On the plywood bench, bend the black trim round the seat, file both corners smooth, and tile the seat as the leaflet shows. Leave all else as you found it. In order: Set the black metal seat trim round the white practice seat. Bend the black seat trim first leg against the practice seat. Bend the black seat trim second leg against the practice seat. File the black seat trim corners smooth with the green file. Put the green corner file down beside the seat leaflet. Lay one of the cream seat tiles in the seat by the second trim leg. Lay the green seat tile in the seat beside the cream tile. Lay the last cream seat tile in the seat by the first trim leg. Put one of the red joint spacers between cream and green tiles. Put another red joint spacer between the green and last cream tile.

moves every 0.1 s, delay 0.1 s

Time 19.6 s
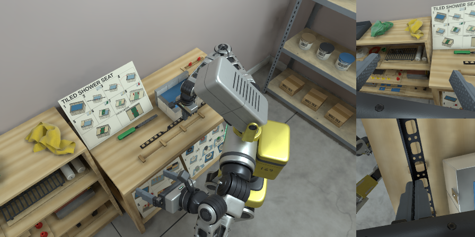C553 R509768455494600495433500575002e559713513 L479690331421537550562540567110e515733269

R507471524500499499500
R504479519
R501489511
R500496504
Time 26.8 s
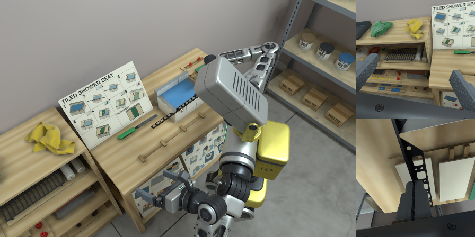C553 R553773517523594525426500567002e611709506 L479690331421537550562540567110e515733269

R490500507500480500500
R490500506500480500500
R490500505500479500500
R489500504500479500500
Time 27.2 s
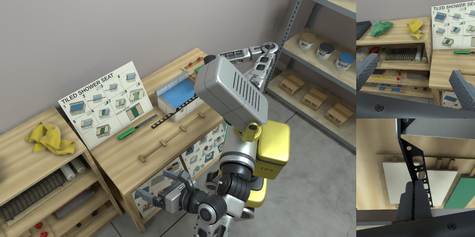C553 R548773520515594531410500544001e611709506 L479690331421537550562540567110e515733269

R489500503500480500500
R488500502500480500500
R488500501500479500500
R488500501500479500500
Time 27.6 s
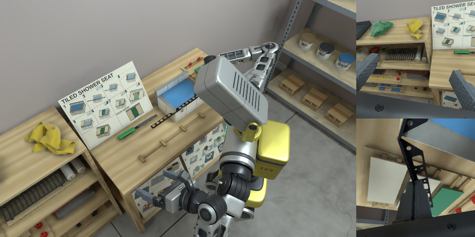C553 R543773521506594534401500516001e611708506 L479690331421537550562540567110e515733269

R488500500500480500500
R488500499500480500500
R488500498500480500500
R488500496500480500500
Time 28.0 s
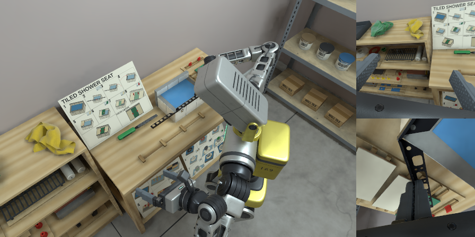C553 R538773521496594534401500488001e611707506 L479690331421537550562540567110e515733269

R488500495500479500500e503503499
R489501494499479500500
R489501493499480500500
R490500492499480500500
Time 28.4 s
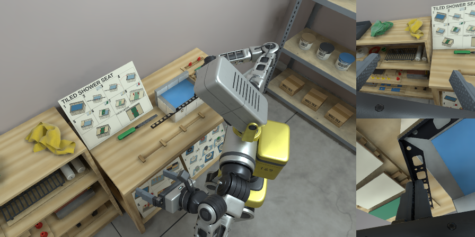C553 R533773519487594532408500461002e611708506 L479690331422537550562540567110e515733269

R490500491500479500500
R490500490499479500500
R491501491499481500500
R495501493499488500500
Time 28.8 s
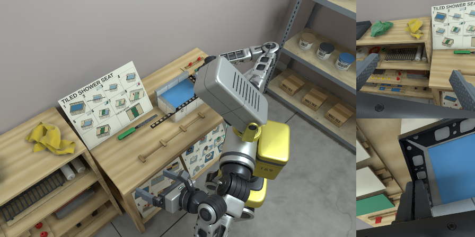C553 R528773516478594527423500436002e611708506 L479690331421537550562540567110e515733269

R499501496499495499514
hold
hold
hold
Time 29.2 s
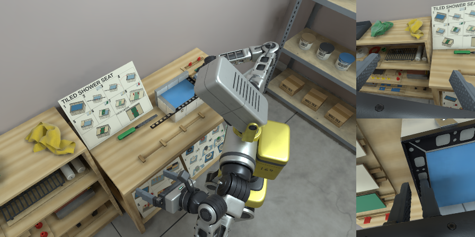C553 R528773515477594525426500433016e611708506 L479690331421537550562540567110e515733269

hold
hold
R500491500
R499483499499502500500
R496483494497506501500
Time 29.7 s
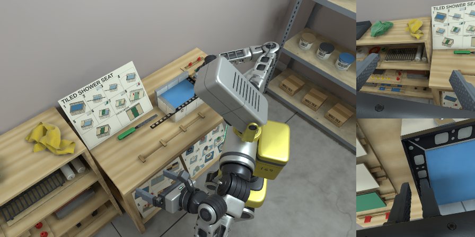C553 R528769515478594525425500434016e612707506 L479690331421537550562540567110e515733269

R492487488494510501503
R488491483492513500500
R486495481490514500500
R486496480490515501500
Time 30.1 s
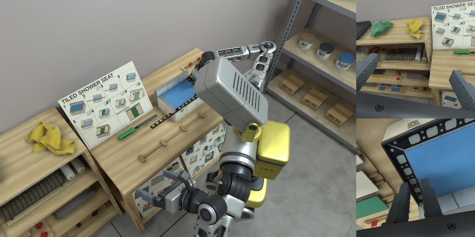C553 R524765509481596518415493448019e606709509 L479690331421537550562540567110e515733269

R487496480490516501503
R487496479490516501500
R486496479489515501500
R486496480489515501500
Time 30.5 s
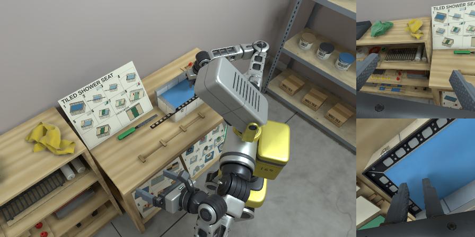C553 R518763500483598508405485471022e598710512 L479690331421537550562540567110e515733269

R486496480490515501504
R486495480490515501500
R485495480490515501500
R485496480490515501500
